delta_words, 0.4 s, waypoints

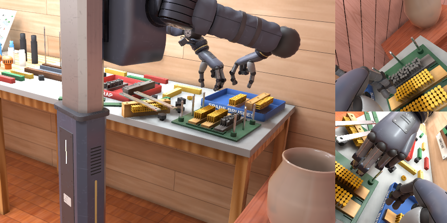R 320 408 1591, -1 100 1, -82 -2 57, 46, tips 15 16 125, 24 77 126, 7 78 125, -10 40 66, -21 39 60. L 188 420 1564, -1 100 0, -82 -1 57, 45, tips 15 -17 124, 24 -77 125, 6 -77 125, -10 -41 66, -21 -39 60. Base. Camera 561, 2 32 95, 100 -6 0

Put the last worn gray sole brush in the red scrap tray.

R right 4 tipnear 1t500500500r500500500l500500500 L right 80 down 1 near 71 tipaway 0 close 1t500500500i500499500m500500500r500500499l500500500 B500500500
